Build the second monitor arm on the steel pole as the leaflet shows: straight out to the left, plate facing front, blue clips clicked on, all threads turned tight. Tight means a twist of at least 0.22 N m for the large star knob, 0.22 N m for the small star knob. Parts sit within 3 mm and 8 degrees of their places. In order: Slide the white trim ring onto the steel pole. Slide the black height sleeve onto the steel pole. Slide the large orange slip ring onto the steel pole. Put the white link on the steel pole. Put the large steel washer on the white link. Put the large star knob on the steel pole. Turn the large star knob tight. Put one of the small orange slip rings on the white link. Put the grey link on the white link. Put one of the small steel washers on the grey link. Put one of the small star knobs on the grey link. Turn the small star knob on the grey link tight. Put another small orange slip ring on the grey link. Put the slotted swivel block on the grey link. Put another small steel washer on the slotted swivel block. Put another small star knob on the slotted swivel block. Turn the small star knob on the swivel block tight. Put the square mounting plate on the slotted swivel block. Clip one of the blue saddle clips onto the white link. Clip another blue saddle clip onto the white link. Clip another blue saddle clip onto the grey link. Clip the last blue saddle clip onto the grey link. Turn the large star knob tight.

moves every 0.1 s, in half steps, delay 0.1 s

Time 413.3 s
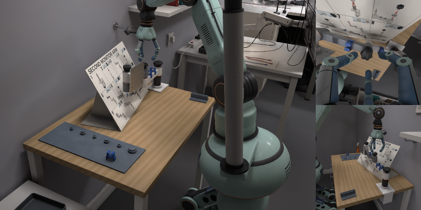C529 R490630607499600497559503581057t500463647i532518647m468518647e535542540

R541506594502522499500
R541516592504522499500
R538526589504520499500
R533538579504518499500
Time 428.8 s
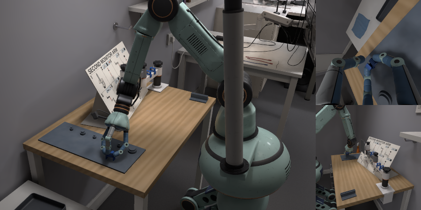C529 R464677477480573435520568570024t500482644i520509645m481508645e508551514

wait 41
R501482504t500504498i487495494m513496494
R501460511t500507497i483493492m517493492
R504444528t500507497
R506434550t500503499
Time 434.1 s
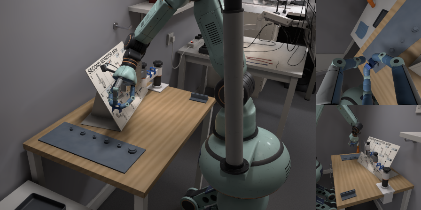C529 R468638509475573436521568570019t500487642i519506645m482505645e538532516

R512424572503504505500t500501500i485497494m514497494
R511426574501504504500t500498501i487499495m512499495
R511430576501506504500t500497502i488500496m511500496
R511434581503506505500t500497502i490501497m510501497
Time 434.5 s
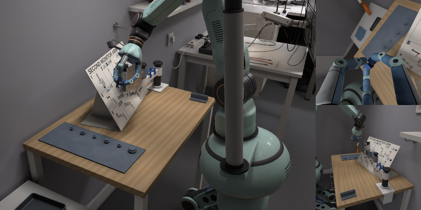C529 R470623523471573438521568570018t500488642i519505644m482504644e543529515

R512440587503504505500t500497501i491501497m509501497
R510452591503504503500t500493504i500504502m499505502
R508468598501506504500i500505502m499505502
R507484602501506504500i499505502m500506502
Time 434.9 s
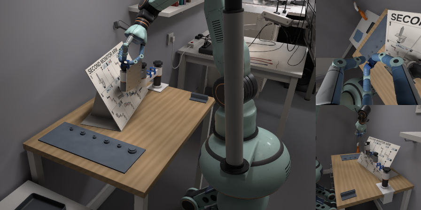C529 R473610542466573441522567571023t500483644i520507645m481506645e545530518

R506504604503504505500i498504501m502505501
R506524600503504505500i497503500
R510546593i497501500
R511562576i497500499
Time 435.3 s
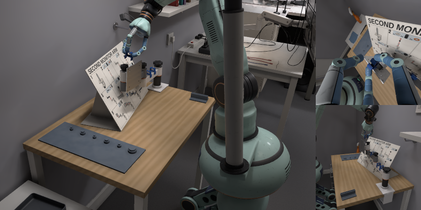C529 R474610565461573443522567571030t500479647i520513648m480513648e541535531

R510580551i496499499m503499499
R507588525i496498499
R504574507i496498499m504498498
R502554501i496498498m504498498
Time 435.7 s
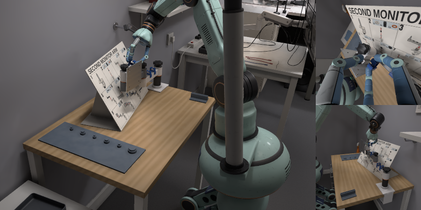C529 R476626577460572443522567571030t500479647i520513648m480513648e537544543

R500534500i496498498m504498498
R501522498i496498498m504498498
Ri496498498
R500502500m505498498
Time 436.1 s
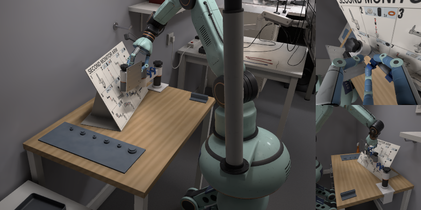C529 R476635577460572444522567571029t500479647i520511647m480511647e536546546

Ri495499498
hold
Rm506499498
hold
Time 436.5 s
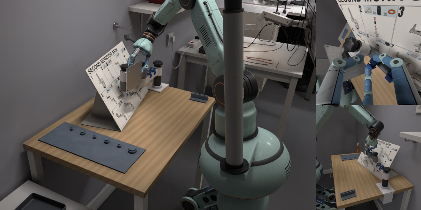C529 R476635577460573444522567571028t500479647i519510647m480511647e536546546

hold
R499504502501504498500
R499508504502506499500i494500498m507499498
R499510504
R499510502
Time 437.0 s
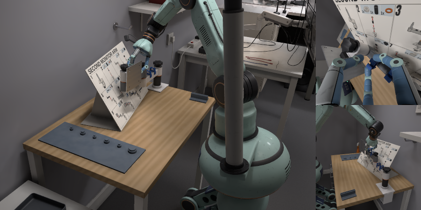C529 R476636577459573446524566571028t500479647i519510647m480510647e536546546

R498508501
R496504501498500499500
R495502503497500495500m507500498
R495500503495500490500
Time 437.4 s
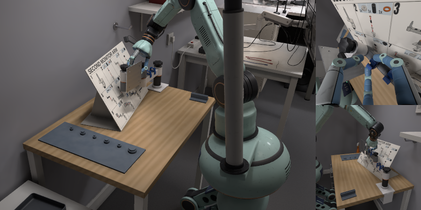C529 R475637578460573445525566570028t500479647i519511647m480510647e535547547

R493502502493500488500i493500498m508500498
R495502503493500488500
R495502503493500488500
R495502503495500488500
